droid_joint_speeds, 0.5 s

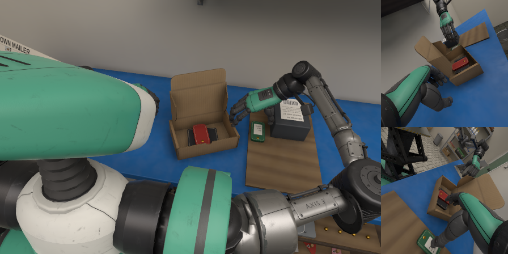R joints 94 69 -79 88 126 -86 -88, 495 -303 924, 10 6 -99, -24 97 3, 96, tips 15 -14 122, 21 107 123, 4 109 123, -13 110 120, -28 107 101. L joints 62 52 -50 126 72 -60 5, 460 43 927, 11 -18 -98, -51 83 -21, 39, tips 15 -19 124, 21 -74 125, 3 -74 125, -13 -75 122, -27 -76 109. Torso joints 192. Base. Camera -81 -216 1513, 65 13 -74, 20 -98 0

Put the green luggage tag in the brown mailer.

[-0.04, 0.21, 0.03, 0.14, -0.13, 0.37, 0.49, 0.01, 0.000, 0.000, 0.000, 0.000, 0.000, 0.000, 0.000, 0.000, 0.000, 0.000, 0.000, 0.000, -0.001, 0.001, -0.002, 0.00, 0.00, 0.00, 0.00, 0.00, 0.00, 0.00, 0.59, 0.000, 0.000, 0.000, 0.000, 0.000, 0.000, 0.000, 0.000, 0.000, 0.000, 0.000, 0.000, 0.000, 0.000, 0.000, 0.000, 0.000, 0.000, 0.000]
